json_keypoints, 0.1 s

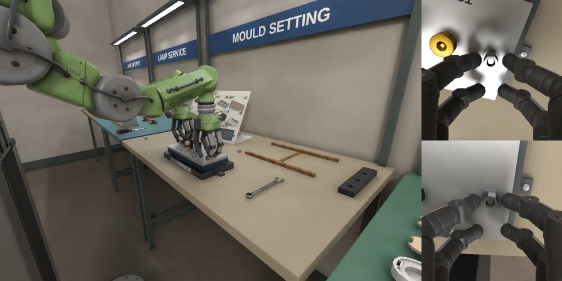R 455 -107 73, 0 0 -100, 10 -100 0, 19, tips 18 -18 146, 18 17 147, -18 17 146, -18 -18 146. L 486 126 74, 0 0 -100, -27 96 0, 20, tips 18 18 147, 18 -18 147, -18 -14 145, -18 15 146. Base. Camera 62 -655 325, 57 77 -29, 80 -60 -3
{"right": {"points": [454.2, -107.4, 193.4, 452.7, -87.5, 73.4, 456.6, -126.7, 73.4], "thumb": [18.4, -18.0, 146.3], "index": [18.4, 17.5, 146.7], "middle": [-18.4, 17.3, 146.5], "ring": [-18.4, -17.8, 146.4]}, "left": {"points": [486.3, 125.7, 194.3, 480.9, 144.8, 74.3, 491.6, 106.2, 74.3], "thumb": [18.3, 17.9, 146.8], "index": [18.4, -18.2, 146.6], "middle": [-18.4, -14.4, 145.2], "ring": [-18.4, 14.9, 145.6]}, "base": [0.0, 0.0, 0.000]}

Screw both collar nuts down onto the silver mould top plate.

{"right": {"points": [454.7, -109.6, 193.8, 451.6, -94.2, 73.8, 458.4, -124.3, 73.7], "thumb": [18.4, -14.4, 146.3], "index": [18.4, 12.9, 146.7], "middle": [-18.4, 12.5, 146.5], "ring": [-18.4, -13.1, 146.4]}, "left": {"points": [482.0, 133.2, 194.6, 467.7, 147.5, 74.6, 496.1, 118.5, 74.7], "thumb": [18.3, 17.7, 147.1], "middle": [-18.4, -16.7, 146.2], "ring": [-18.4, 18.0, 146.1]}, "base": [0.1, -0.2, 0.000]}
